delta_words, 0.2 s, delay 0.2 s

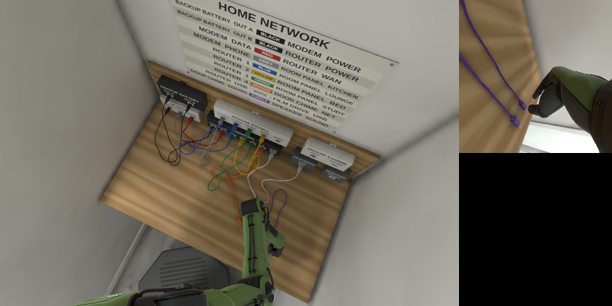R 144 1214 8, -16 77 -62, 96 -2 -27, 7, tips 15 31 124, 16 62 125, 6 43 75, -10 40 66. Base. Camera 2063, -1 95 31, 100 1 0

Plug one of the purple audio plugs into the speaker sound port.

R left 2 down 11 near 6 tipnear 3 cw 1 tipleft 1 close 1t500500500i500500500m500500500r500500499 B500500500
